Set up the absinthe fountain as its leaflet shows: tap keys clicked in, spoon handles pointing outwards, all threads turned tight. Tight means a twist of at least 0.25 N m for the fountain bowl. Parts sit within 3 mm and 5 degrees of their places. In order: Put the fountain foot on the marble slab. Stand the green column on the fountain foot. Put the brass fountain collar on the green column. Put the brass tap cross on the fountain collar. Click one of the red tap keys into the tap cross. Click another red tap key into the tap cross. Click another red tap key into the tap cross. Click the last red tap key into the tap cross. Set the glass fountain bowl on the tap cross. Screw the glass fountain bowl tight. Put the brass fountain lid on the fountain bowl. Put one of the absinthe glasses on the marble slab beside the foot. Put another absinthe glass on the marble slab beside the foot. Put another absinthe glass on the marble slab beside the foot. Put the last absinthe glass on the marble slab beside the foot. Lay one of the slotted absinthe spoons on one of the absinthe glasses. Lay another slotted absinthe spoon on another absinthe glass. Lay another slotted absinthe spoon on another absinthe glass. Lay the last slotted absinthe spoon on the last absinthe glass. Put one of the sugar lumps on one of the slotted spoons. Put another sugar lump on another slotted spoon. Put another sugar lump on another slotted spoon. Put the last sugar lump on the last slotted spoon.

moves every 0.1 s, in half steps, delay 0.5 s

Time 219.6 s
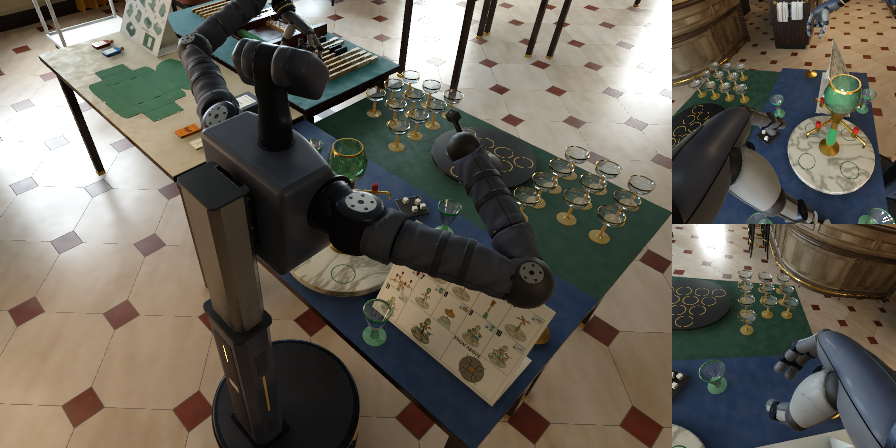C543 R587687494489592538596500527032t514523625i524570625m506570626r490540566l479539560e587664392 L471662601488587452403500524096t515510623i524396625m506396625r490460566l479461559e401648583

Re494472499
hold
hold
hold
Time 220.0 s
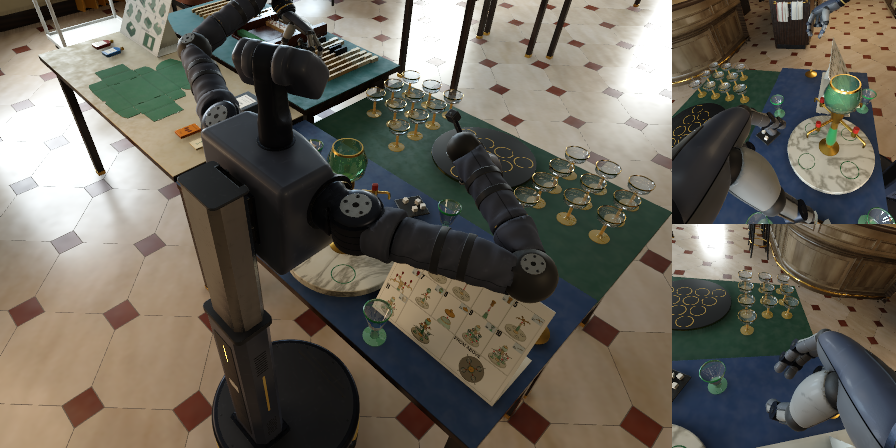C543 R587687494489592538596500527032t514523625i524570625m506570626r490540566l479539560e585657390 L471662601488587452403500524096t515510623i524396625m506396625r490460566l479461559e401648583

hold
R515518488496514498500
R533538474492532499500
R550560462488548499500
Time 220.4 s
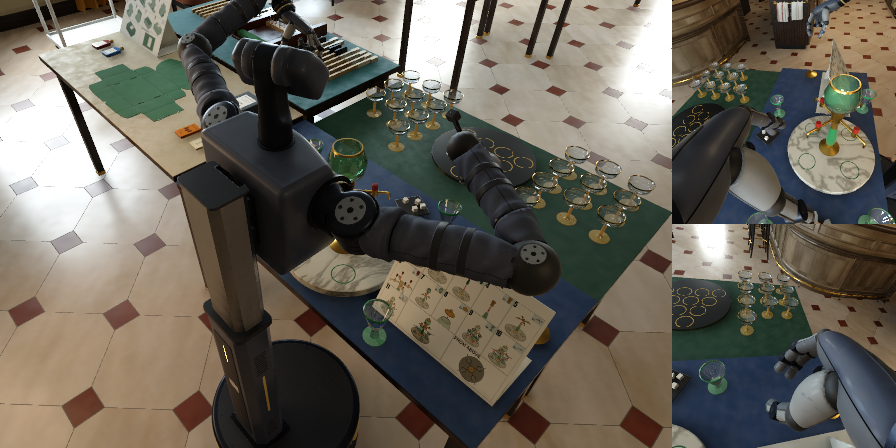C543 R587687494489592538596500527032t514523625i524570625m506570626r490540566l479539560e584651389 L471662601488587452403500524096t515510623i524396625m506396625r490460566l479461559e401648583

R561574453486560500500
R567580451484564500500e516508533
R569582450484566502500e516504538
R569584450484564504500
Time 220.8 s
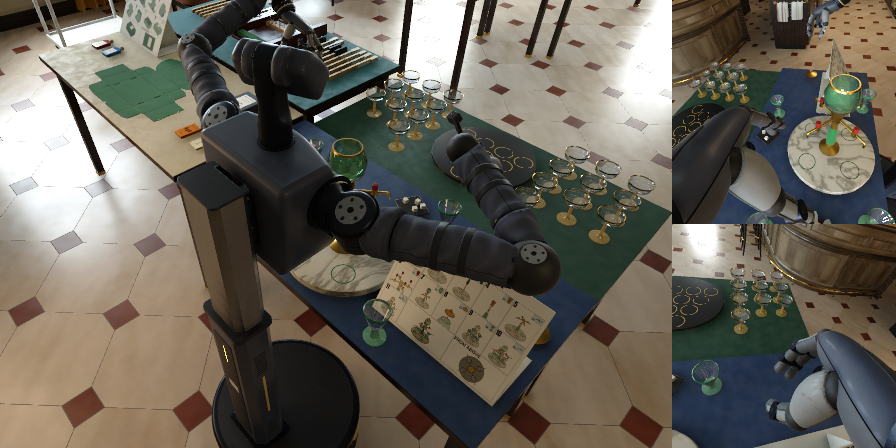C543 R589690492492593537598500520032t514523625i524570625m506570626r490540566l479539560e584652389 L471662601488587452403500524096t515510623i524396625m506396625r490460566l479461559e401648583

R569584448485560506500
R571588448487556505500
R571590448489554507500
R567594449491552507500
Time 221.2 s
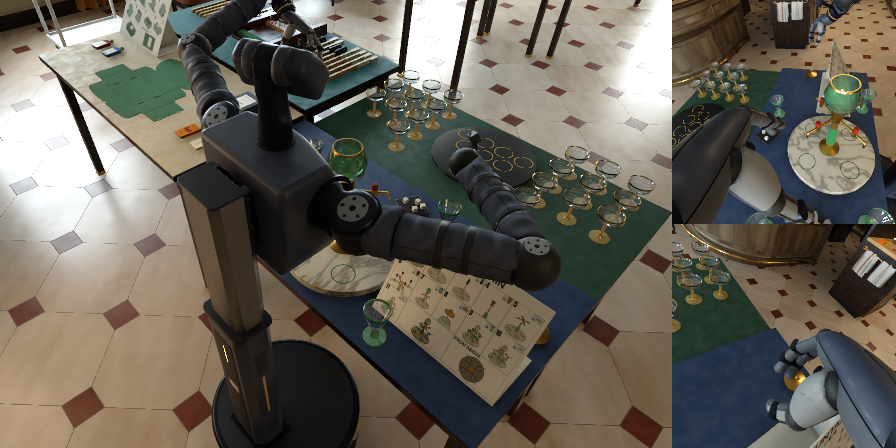C543 R603706482506596528597501477032t514523625i524570625m506570626r490540566l479539560e587654394 L471662601488587452403500524096t515510623i524396625m506396625r490460566l479461559e401648583

R565596451491548509500e512528537
R561598453493544509500e511526543
R557598454493542509500e509536545
R555602454493540509500e505550546
